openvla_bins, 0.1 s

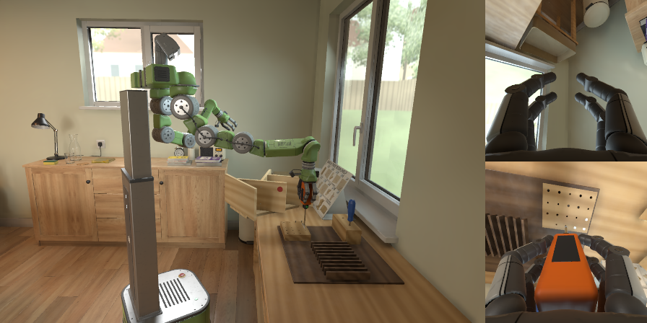R 304 177 1336, -1 98 22, -17 -21 96, 35, tips 18 -25 145, 18 25 145, -18 25 146, -18 -25 146. L -78 -251 2065, 56 53 64, -67 -16 72, 30, tips 18 23 147, 18 -23 146, -18 -23 146, -18 23 146. Base. Camera 1362, 1 -98 -20

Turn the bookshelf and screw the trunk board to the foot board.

128 124 127 128 128 128 40 128 128 128 128 128 128 128 128 128 128 128 128 128 128 128 128 128 128 62 128 128 128 128 128 128 128 128 128 128 128 128 128 128 128
